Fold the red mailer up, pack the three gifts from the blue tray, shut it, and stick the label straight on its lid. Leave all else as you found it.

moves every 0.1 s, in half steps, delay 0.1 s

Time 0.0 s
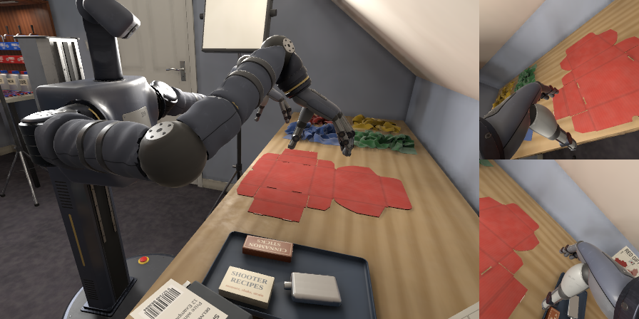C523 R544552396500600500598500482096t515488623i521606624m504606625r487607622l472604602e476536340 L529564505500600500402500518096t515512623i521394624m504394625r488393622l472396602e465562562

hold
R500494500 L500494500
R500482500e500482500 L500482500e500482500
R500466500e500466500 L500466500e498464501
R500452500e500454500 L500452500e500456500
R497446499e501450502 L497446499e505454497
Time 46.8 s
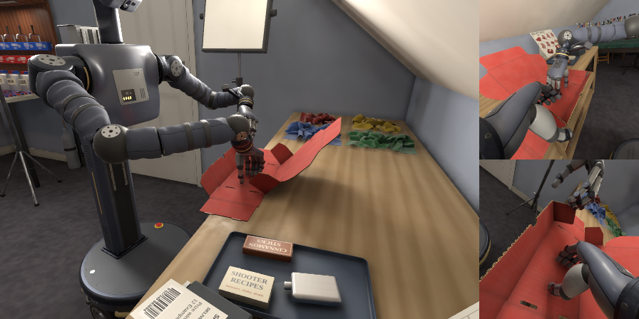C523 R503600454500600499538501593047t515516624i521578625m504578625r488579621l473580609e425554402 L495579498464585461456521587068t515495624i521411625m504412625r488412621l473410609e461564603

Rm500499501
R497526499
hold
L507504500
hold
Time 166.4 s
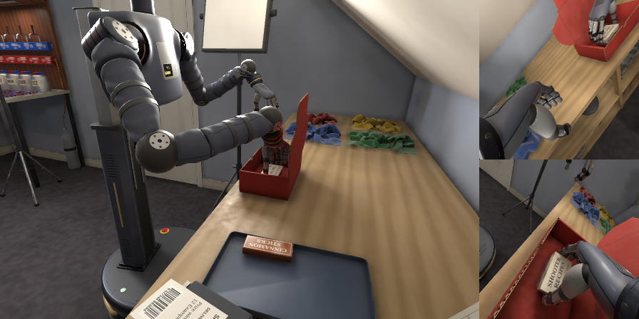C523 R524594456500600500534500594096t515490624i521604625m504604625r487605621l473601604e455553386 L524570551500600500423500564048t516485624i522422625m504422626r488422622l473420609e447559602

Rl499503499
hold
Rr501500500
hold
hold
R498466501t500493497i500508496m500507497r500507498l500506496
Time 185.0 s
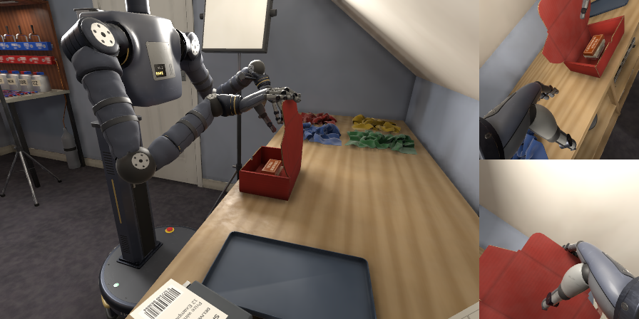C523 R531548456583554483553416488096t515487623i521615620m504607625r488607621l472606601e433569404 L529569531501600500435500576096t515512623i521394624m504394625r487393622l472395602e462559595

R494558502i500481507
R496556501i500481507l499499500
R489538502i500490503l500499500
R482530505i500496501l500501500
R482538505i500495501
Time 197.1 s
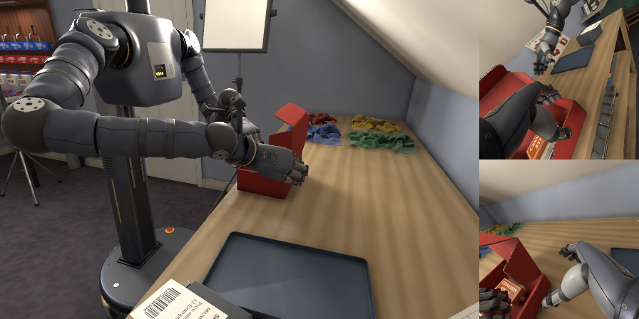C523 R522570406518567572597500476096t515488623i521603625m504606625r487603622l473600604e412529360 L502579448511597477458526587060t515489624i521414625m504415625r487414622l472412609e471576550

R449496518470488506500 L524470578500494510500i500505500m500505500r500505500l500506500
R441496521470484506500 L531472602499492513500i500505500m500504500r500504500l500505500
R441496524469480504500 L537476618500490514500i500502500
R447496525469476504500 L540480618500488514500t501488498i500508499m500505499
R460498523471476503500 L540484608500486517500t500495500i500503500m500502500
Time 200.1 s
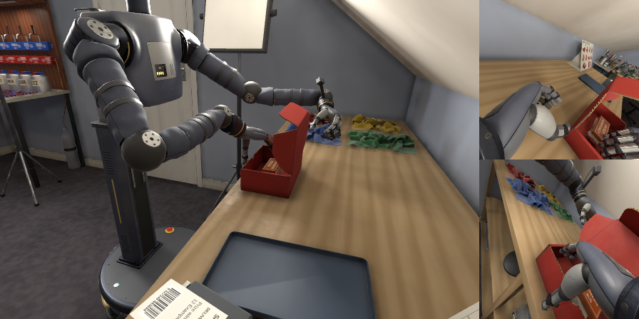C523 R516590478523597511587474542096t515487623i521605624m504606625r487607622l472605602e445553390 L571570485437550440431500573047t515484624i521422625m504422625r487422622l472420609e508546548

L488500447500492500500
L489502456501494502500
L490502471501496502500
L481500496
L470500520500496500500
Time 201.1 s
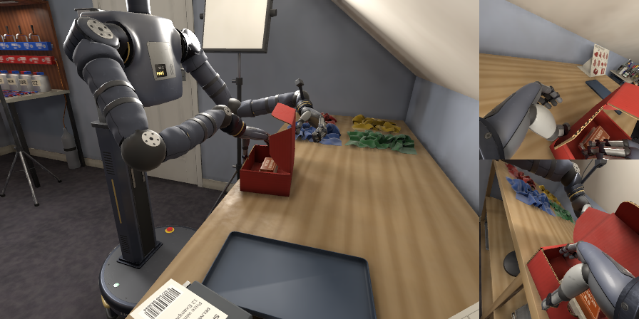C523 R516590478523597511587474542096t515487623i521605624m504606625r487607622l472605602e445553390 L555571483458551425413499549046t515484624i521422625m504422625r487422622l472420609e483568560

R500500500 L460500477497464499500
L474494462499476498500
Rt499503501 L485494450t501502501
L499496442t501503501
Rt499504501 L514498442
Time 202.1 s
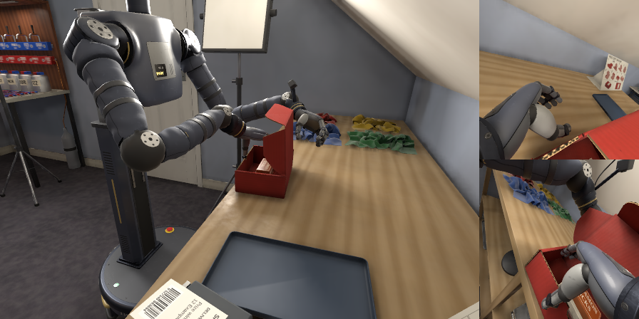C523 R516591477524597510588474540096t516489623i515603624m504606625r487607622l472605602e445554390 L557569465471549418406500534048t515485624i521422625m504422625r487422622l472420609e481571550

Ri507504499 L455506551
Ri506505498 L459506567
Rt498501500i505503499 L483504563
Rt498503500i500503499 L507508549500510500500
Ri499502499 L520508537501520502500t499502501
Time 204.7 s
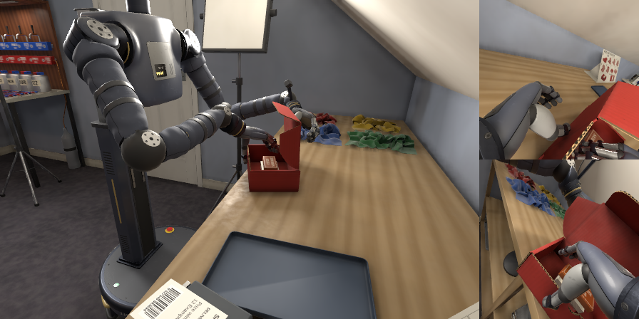C523 R516590478524597511587474542096t515491623i521602626m504606625r487607622l472605602e446553390 L552571482464550421409500542047t515484624i521422625m504422625r487422622l472420609e478570562

Lt500500501
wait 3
R488472501t501501500e508486490 L523500530t500501500
R477448501500496500500 L545500562
R470458506500480500500t500498500 L546498585500502500500
R469484514500462500500t499496500 L533496594
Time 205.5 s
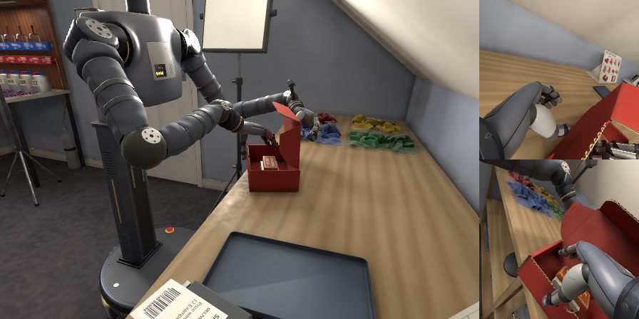C523 R513583478523596512586474544096t516492623i521602625m504606625r487607622l472605602e447549387 L558571490464550421409500542047t515484625i521422625m504422625r487422622l472420609e481567566

R473498514500452500500 L526494606500504500500
R479500512500454500500i500504499 L524492605500506500500
R490504507501472502500 L516494569
R498510504501490502500 L505498525
R500516500
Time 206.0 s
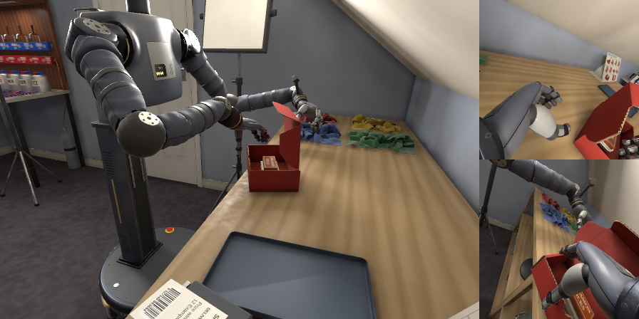C523 R507584481518597519567474570096t515488623i521605624m504606625r487607622l472605602e449541382 L564570513461550423411500545047t515485625i521422625m504422625r487422622l472420609e484562573

R499522498
R499528498
R500532500t500499500
R500524500
hold
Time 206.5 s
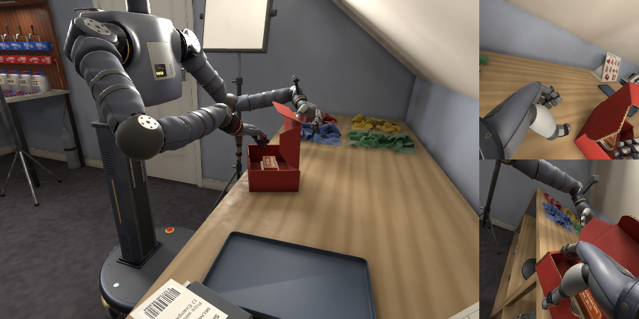C523 R507588481519596520566472569096t515488623i521610623m504606625r487607622l472605602e447544382 L563570513461550423411500545047t515485625i521422625m504422625r487422622l472420609e484562573

Ri500494502
Ri500493503
Ri500492503
Ri500491503 L501500502
Ri500490504
R506514498i500490504 L503502501
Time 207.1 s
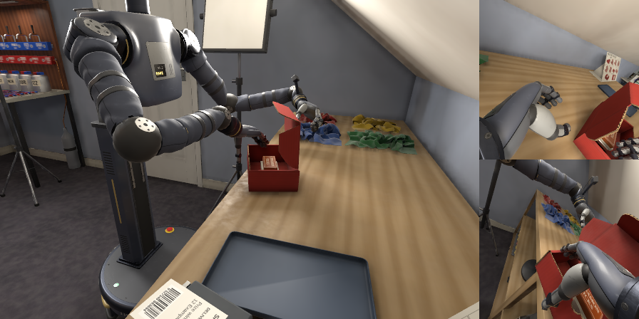C523 R507588481520596521566471569096t515488623i521610623m504606625r487607622l472605602e447544382 L563570513461550423411500545047t515485625i521422625m504422625r487422622l472420609e484562574

R514514495i500489504 L503502498
R522516493i500489504
R526518492 L506502498
R529520490i498491503
R529518490i497491503 L506502498
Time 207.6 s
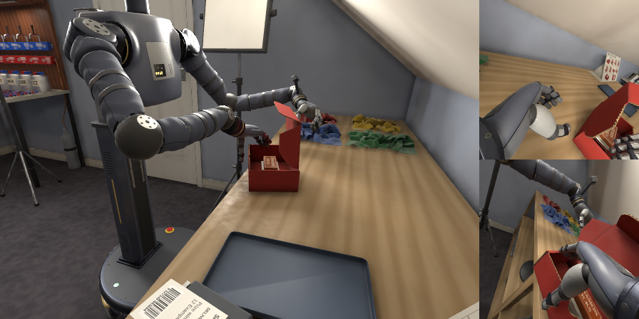C523 R511588481520595522565470570096t515488623i524607624m504606625r487607622l472605602e449543383 L564570512461550423411500545047t515485625i521422625m504422625r487422622l472420609e484562573

R526518489i496490503e522484507 L505502497
R525518490i496490503
R524520489i495490503 L504502499
hold
Ri495490503 L504502499
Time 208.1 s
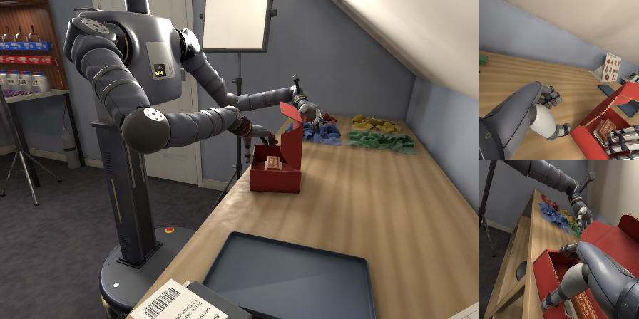C523 R516588481520595522565470570096t515488623i523606624m504606625r487607622l472605602e452540383 L564569512461550423411500545047t515485625i521422625m504422625r487422622l472420609e485562573

Ri495490503
Ri494490503
Ri494489503
hold
Rm500501500 L506504498
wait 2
Ri494489503m501501500
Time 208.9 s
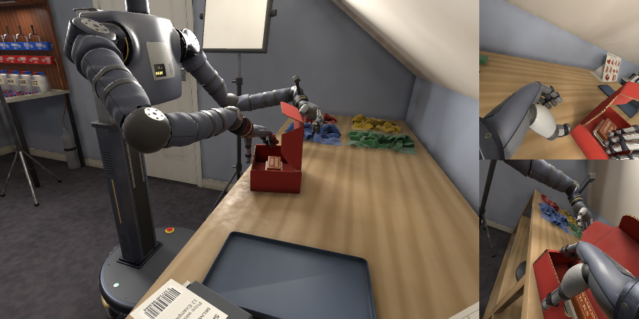C523 R516588481520595522565470570096t515487623i521607624m503606625r487607622l472605602e452540383 L564570512461550423411500545047t515485625i521422625m504422625r487422622l472420609e485562572

Ri495488503
R504520492 L503502498500502500500
R501520497492510506500 L507502493500510500500
R494520502493516507500 L508502487500516500500
R492520506495520506500m502502500 L509502482500516500500
R492520506495518506500i496487504 L507502475500512500500
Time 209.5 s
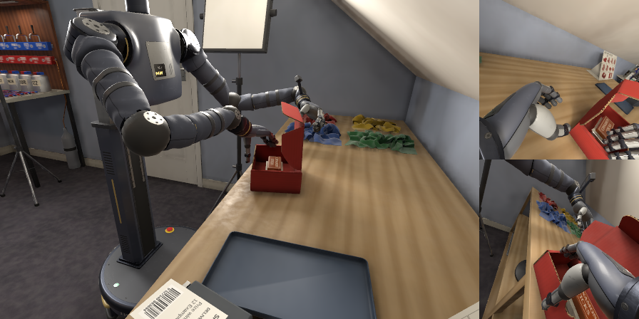C523 R514588482522595520570470565096t515487623i520607624m503606625r487607622l472605602e450545385 L565570510454550426415500553047t515485625i521422625m504422625r487422622l472420609e490559570

R495518503495512506500i497486504m503502500 L505502465
L504504456501498502500
R501520497493504507500i499486504m503502499 L503504447501494502500
L502502443500494500500
R499520496m503503499 L503502452500494500500
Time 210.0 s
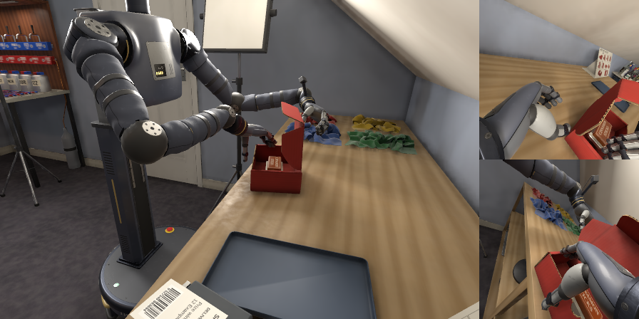C523 R514588483523595519574470561096t515487623i519606624m503605625r487607622l472605602e449548387 L566570499454550427415500553047t515485625i521422625m504422625r487422622l472420609e492561564

Ri499487504 L501502466
Rm503504500 L487502492500496500500
Ri499486504 L470502513500496500500
Ri499486504 L453504523500484500500
Ri499486504 L440506519500470500500
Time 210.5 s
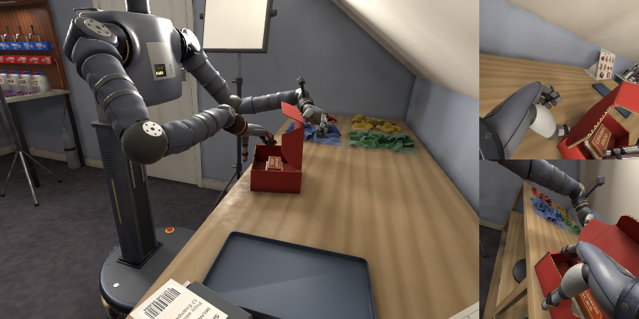C523 R514588482523595519574470561096t515487623i520606624m504605626r487607622l472605602e448548387 L561570495457550425413500549047t515485625i521422625m504422625r487422622l472420609e484565566

Rm502505499 L438510506500462500500
Ri499487504 L444508492498460501500
L454506476498460501500e413538489
Ri500487504 L468502464498464501500t502505500e431534467
Rm502506499 L486496451500478500500t503506500
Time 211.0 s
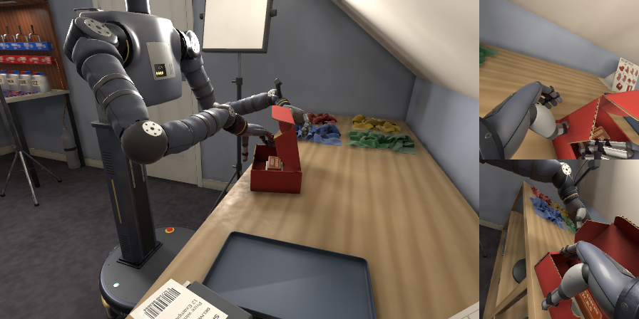C523 R514588483523595519574470561096t515487623i520606624m504605626r487607622l472605602e448548387 L548571494486550415401500516043t513480624i521422625m504422625r487422622l472420609e460575569

L502496446500492500500
L518496444t503505501
Ri499486504 L530498448t503503501
R499520498 L538500457t503501501
Ri499485504m501506498 L542502466
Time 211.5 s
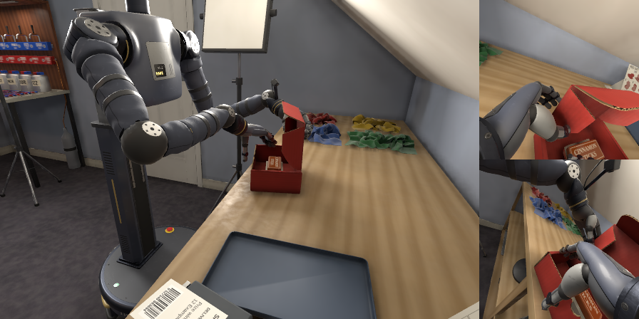C523 R514588482523596519574470560096t515487623i521607624m505606625r487607622l472605602e448548387 L551570481491550414401500510051t514489625i521422625m504422625r487422622l472420609e466576559

L534502479t503497500
L520502494t502495500
Rm501506499 L479502522t502494499
L446504549t501494499
Ri500484504 L450506561t500495499
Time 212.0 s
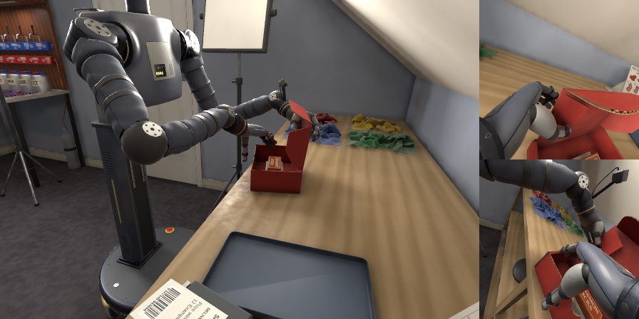C523 R514588482523596519574470561096t515487623i521607624m505607625r487607622l472605602e448548387 L553570481491550414401500510049t517486624i521422625m504422625r487422622l472420609e464576560

Ri500483504 L474506557
L500508549499510503500t499499500
Rm501505500 L512508543501520502500t498501500
L514504527500516500500
Ri499482505m500505500 L505502511
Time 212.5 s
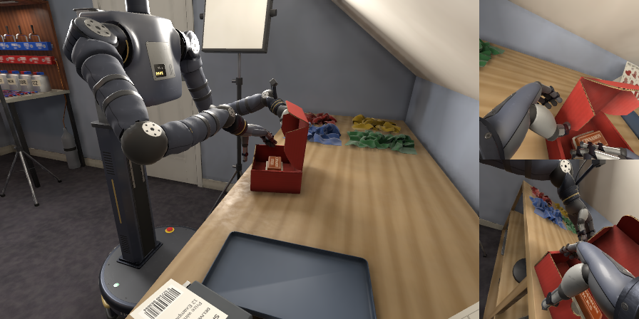C523 R514588482523596519574470560096t515488623i521607624m504606625r487607622l472605602e448548387 L549571494484550415402500519046t516483624i521422625m504422625r487422622l472420609e463573571

hold
hold
hold
hold
R489482498t500508501i500486502m501493499r500491500l501494503 L512482528504514499500t500505501i500495500m500496500r500495500l500496500
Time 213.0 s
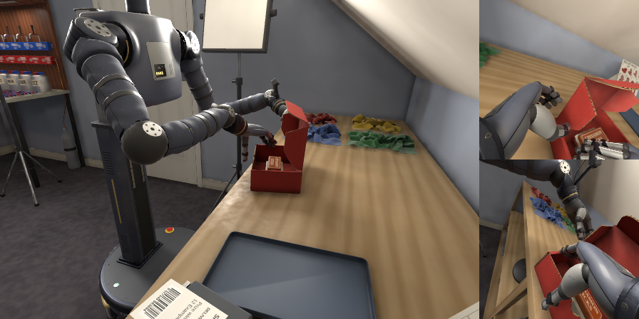C523 R514588482523596519574471560096t515488623i521605624m503607626r487607622l472604602e448548387 L548571495482550415402500520047t515484624i521422625m504422625r487422622l472420609e463573572

R479448495t500512501m501488499r500488500l501491505 L518462551506526498500
R484438480497500507500t500514501i500489500m500488500r500489499 L517456542505526497500l500496500
R488450455501502504500t500513500i500494499m500488500r500490499l500494503 L506466515503522498500i500499500
R485466418505502507500t500512500i500492499m500488500r500489500l500492503e462446434 L502472499501520497500
R482474389507504510500t500506500i500498499m500489500r500494500l500491502 L504474495499518496500
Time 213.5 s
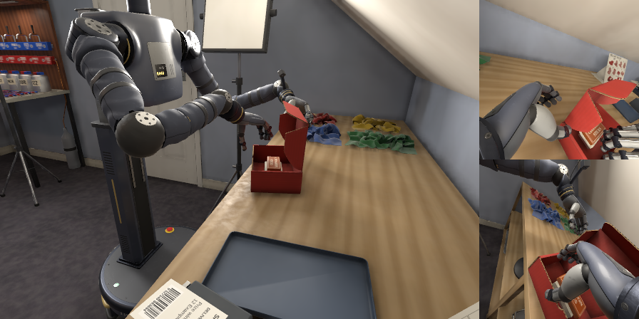C523 R509575470518597519576475559063t515508624i521585625m504587625r487588621l473591609e446539377 L551562502466554423409502541056t515489625i521418625m504418625r487417622l472415609e475566578

R481478370509506513500t500505500i500496500m500495500r500494500l500494502 L505476497499518496500
R481482365512506514500m499500500r500496500l500496500 L504476499498516494500
R485480375513506515500t500512500i500492500m500499500 L503478501497516492500
R491478388514506517500t500503500i500498500 L502478499496516491500
R508476402516508523500t500498500i500501500 L501480497494516492500
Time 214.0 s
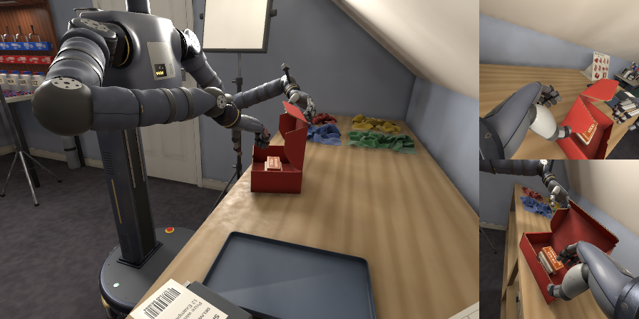C523 R505570440508596527582478553050t515517624i521580625m504583625r487583622l473585609e424520359 L551556502459554427415508553056t515489625i521418625m504418625r487417622l472415609e481562576

R529476412520508532500m500499500 L503482498493514490500
R551474419524510539500 L503484498492512488500
R566472423529510543500 L503486498492512488500
R572472439532508539500 L502486496492512488500
R570472454532506529500 L502486496489512488500
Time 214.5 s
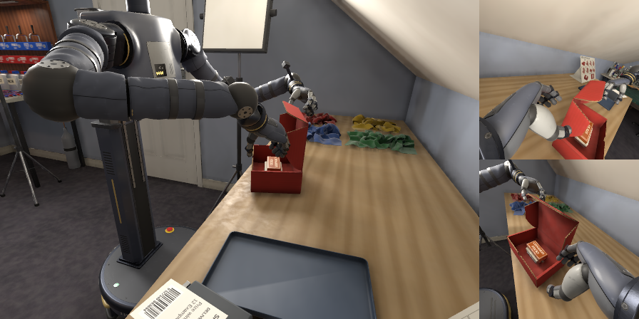C523 R518563420480585549590497543056t515511624i521582625m504583625r487583622l473585609e431518360 L552552501456554428424520561056t515489625i521418625m504418625r487417622l472415609e485561573

R563472471531502517500 L501488497488510486500
R555472484531498506500 L501488497487508485500
R550474495533496495500 L499490496487508485500
R549474500533492485500e548524535 L498492494485506486500
R550474509536488475500 L498496494484506484500
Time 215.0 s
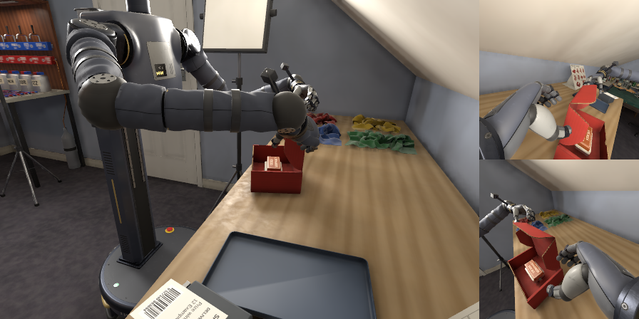C523 R532555417475566571589486544056t515511624i521582625m504583625r487583622l473585609e445524369 L552549500458551425433537564056t515489625i521418625m504418625r487417622l472415609e486563569

R550472519539484468500 L498496494483504482500
R545476530540480463500 L499498496483502482500
R542478537538478460500e583532596 L499500496484502484500
R528486530527484469500e565520581 L499500496489502491500
R511496516 L499500498495500496500
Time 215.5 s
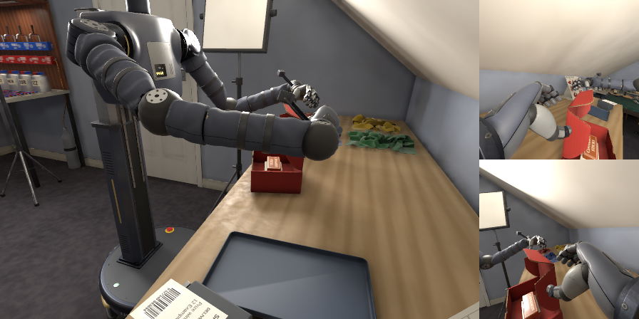C523 R544548424480546586570446546056t515511624i521582625m504583625r487583622l473585609e463531389 L552548498462546420441554559056t515489625i521418625m504418625r487417622l472415609e484566564

hold
hold
L499498498
hold
R501502502
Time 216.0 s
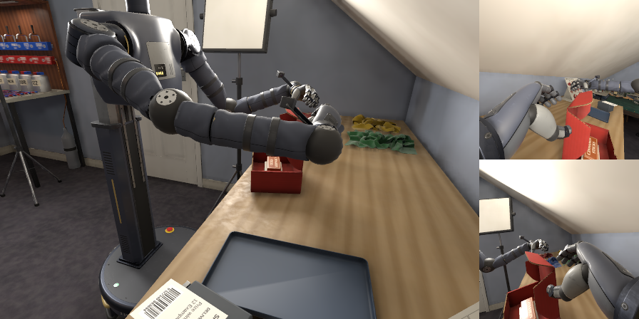C523 R544547425480546586570445546056t515511624i521582625m504583625r487583622l473585609e464531390 L552548498463546419441555559056t515489625i521418625m504418625r487417622l472415609e484566564

L498498501
hold
R500500500 L498498501
hold
hold
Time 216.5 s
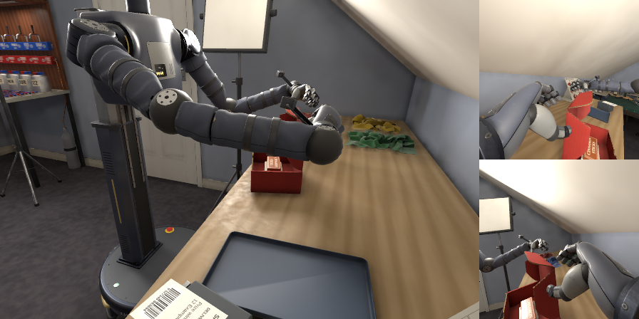C523 R544548425480546586570445546056t515511624i521582625m504583625r487583622l473585609e464531390 L552548498463546419441555559056t515489625i521418625m504418625r487417622l472415609e484566564

R501502519500496500500 L490502485500498500500
R502504535501494497500 L480506468499494498500
R501506540501494497500 L477508463499494498500
R498506536501496497500 L480506468501496497500
R493510532499498496500 L482508471499498496500
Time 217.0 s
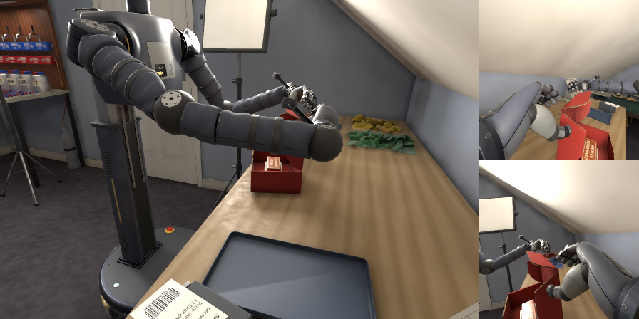C523 R544549432477546586567444548056t515511624i521582625m504583625r487583622l473585609e465533393 L548549491466547418439556557056t515489625i521418625m504418625r487417622l472415609e479569562

R490510528498498494500 L485510474498498494500
R488510521500500493500 L483512478500500493500
R485512517500500493500 L483512485500500490500
R479512512499500488500 L480510492498500487500
R473510506499500481500 L476510497499500484500
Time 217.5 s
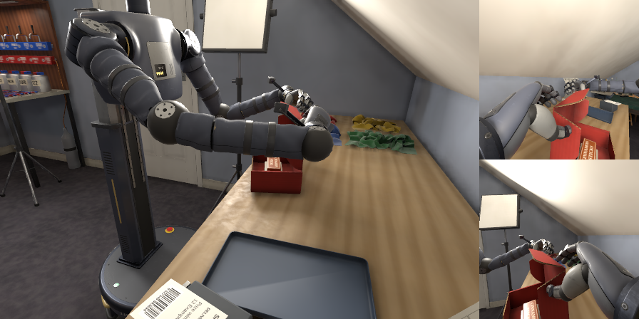C523 R540552438480549585562439549056t515511624i521582625m504583625r487583622l473585609e460539391 L543552486471549418444561556056t515489625i521418625m504418625r487417622l472415609e475572560

R470510502499502477500 L470510502500500478500t500500499
R467512501499500474500t499500500e460522477 L465512502499500474500
R465514502500500471500e460522481 L465514502497500471500
R465516502498500470500i500499500 L465516502498500470500
R462520502497500468500i500498500 L462520502497502468500i500502500
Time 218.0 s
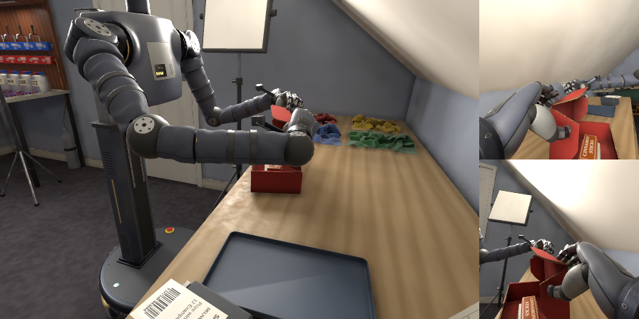C523 R531556438495553584543425550058t515511624i521584625m504583625r487583622l473585609e449545386 L534556487485554417462575555057t515489624i521415625m504418625r487417622l472415609e465576560

R462522502497500468500 L462524502499502467500i500503500
R463524503498500465500i500497500 L462526502498500465500t500500501i500504500
R465528502497500463500 L464528500500500464500
R465532502497500463500t501500500i499496500 L464532500500502464500i499505500
R468532503498500465500 L468532500498502465500i499506500
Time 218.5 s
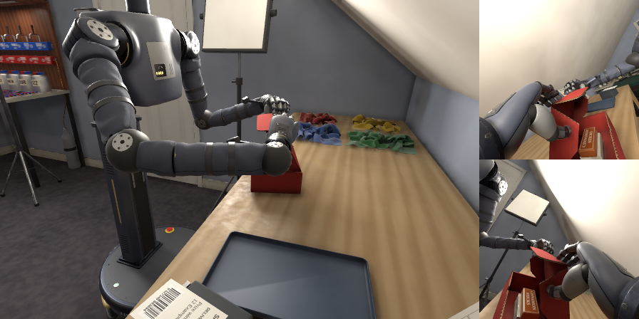C523 R523561439511554583520417552058t515511624i522584625m504583625r487583622l473585609e438553384 L526561487501554416486583554057t515489625i522415625m504418625r487417622l472415609e453579559

R481522501500500478500 L481522501499500477500e475504505
R496510501i499496500 Li499506500
Ri499495500 Lt500500499
Rt500501500 Li499506500
hold
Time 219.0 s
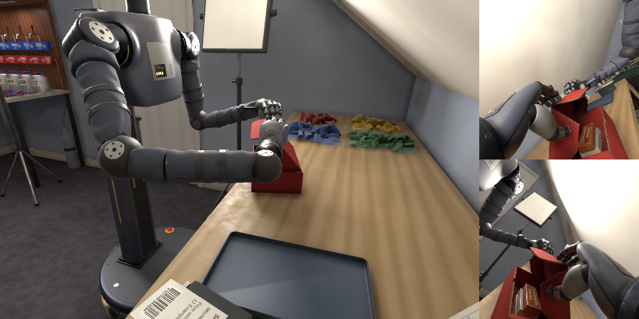C523 R520564439516553583512415552057t515511624i521583626m504583625r487583622l473585609e436556385 L523564488507553416495585553057t515489624i521416625m504418625r487417622l472415609e449580560

R502502499500500500500
Ri500497499m500499500r500499500l500499500 Li500506500
R500494483t500506500i500496500m500498500r500495500l500495500e501488487 Li500506500
R497480453499498503500t500508500l500495500
R496472442501498504500t500508500i500496500m500498500r500495500l500495500 Li499507499
R494472453501500504500t500498500i500501500m500499500r500502500l500502500
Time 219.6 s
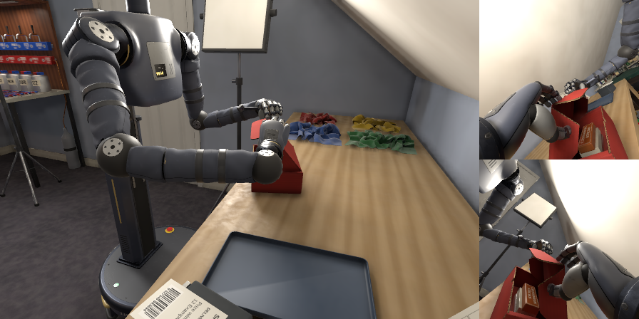C523 R520561433515553583512415552049t515516624i521579625m504581625r487578622l473580609e436552382 L523564488507553416495585553057t515489624i521417626m504418625r487417622l472415609e449579560

R496476473498506508500i500501500
R499486491497506507500 Lt500499501i499507500
hold
hold
L502500499500500500500
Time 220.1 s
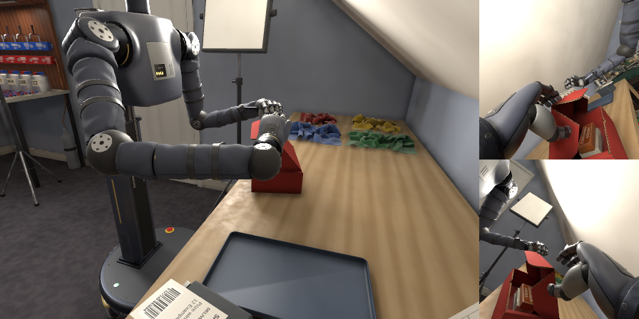C523 R519557428515555582517416552052t515514624i521580625m504580625r487581622l473583609e434551379 L523563487507553416495585553056t515489625i521417625m504418625r487417622l472415609e449579560

Lt500499500
L501502502
hold
hold
R501502497502498499500 L503506501501500502500i500506500
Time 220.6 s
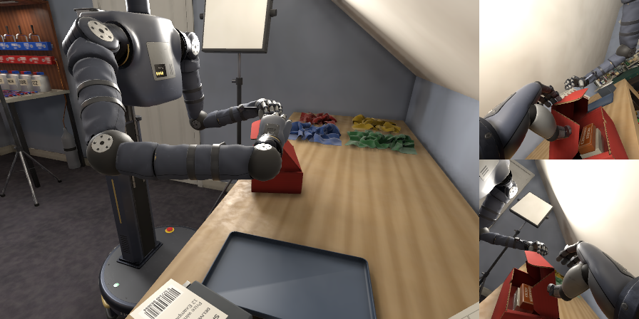C523 R519557428515555582517416552052t515513624i521580625m504580625r487581622l473583609e434551379 L523563487507553415496585553056t515489625i521418625m504418625r487417622l472415609e449579560

R501502497502496499500 L504508499502500503500
R500494500498504504500
R499486503492516513500
R498482504487532523500 Lt500500499
R497480507484542530500
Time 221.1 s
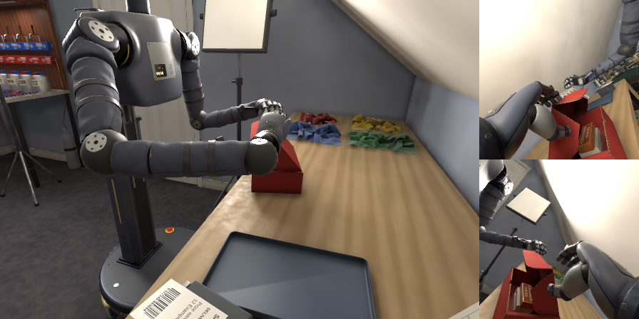C523 R519555428519560578530421554052t515513624i521580625m504580625r487581622l473583609e428549375 L523564487506553416495585553056t515488625i522417626m504418625r487417622l472415609e449579560

R498482511484550537500 Li499507499
R502482513488554542500e446434442
R500486514489550541500
R500490514489542537500
R501494519486532529500 Lt500500501
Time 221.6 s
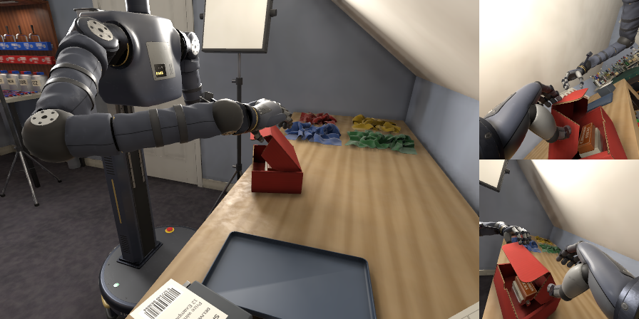C523 R519552431524577559575447540052t515513624i521580625m504580625r487581622l473583609e418532362 L523564487506553416495585553056t515489624i521418625m504418625r487417622l472415609e449579560

R501496526481524525500e526418475
R500496532477520523500e537436487
R500496536473520521500e546462500 Li498506500
R500500556461522524500
R502500574449526528500
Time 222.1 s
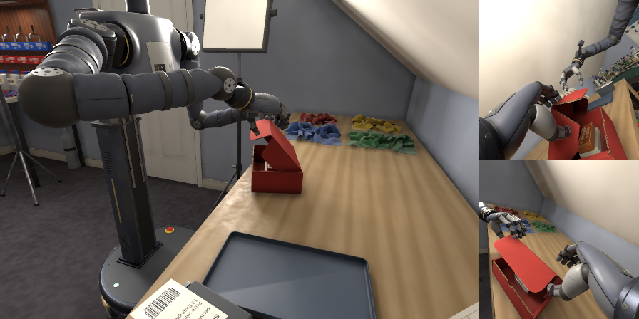C523 R518552439515593534591473533052t515513624i521580625m504580625r487581622l473583609e430519360 L523564487506553416495584553056t515489625i521418625m504418625r487417622l472415609e449579560

R508498579448524526500
R509500574454516522500 Lt500499500
R506508559469508514500
R504516538
R506528523 Li500507500
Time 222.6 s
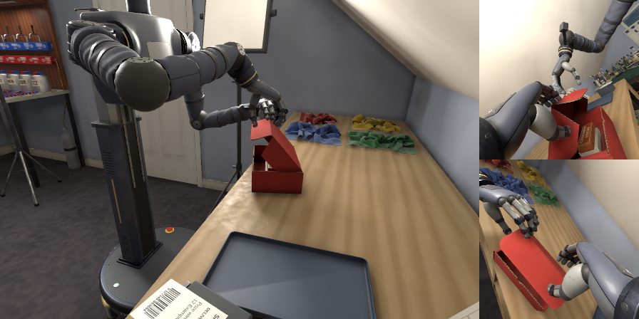C523 R519554455502600501597498526052t515513624i521580625m504580625r487581622l473583609e457516376 L523564487506553416495585553056t515489625i520417625m504418625r487417622l472415609e449579560

R506538513500500500500e509514513
R505544507502500489500
R499546503507500471500
R492552498510500464500 L501500509
R489556495508500470500 L500490524i499502499
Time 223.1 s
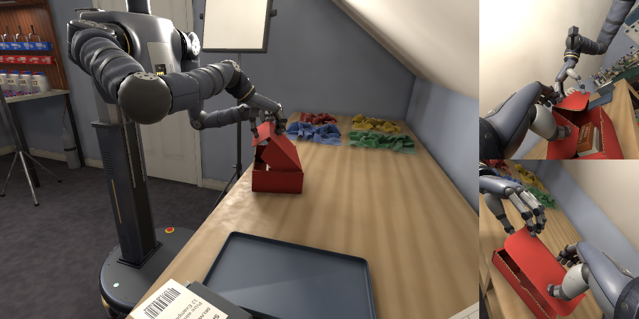C523 R519566457521598505594479525053t516512624i521581625m504580625r487581622l473583609e452526375 L523564489506554416495584554053t515489625i521423625m504418625r487417622l472415609e449579560

R489552498507500475500 L498482543i500497500
R487546499507500478500 L499478559i500495500
R487540499505500482500t499502500 L500482549i501495500
R490534500502500489500t499503500 L499492523
R494524499501500494500
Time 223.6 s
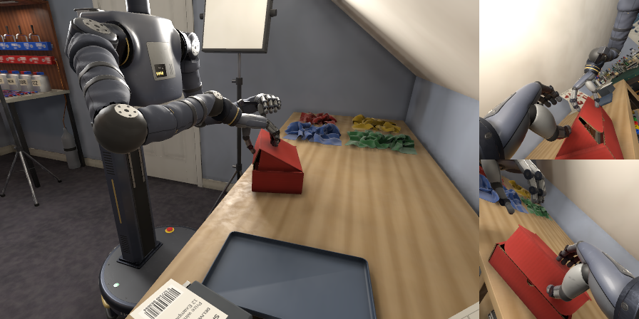C523 R517575457535593509590464524055t515511624i521581625m504580625r487581622l473583609e441538374 L523560499506554416495584554055t515488625i521418625m504418625r487417622l472415609e449578566

R501514497t499504500
Rt499505500i501499500
L503500501
Rt499503500i500499500r500499500l500499500
R504494499498500508500t500509499i500496500m500498500r500495500l500495500
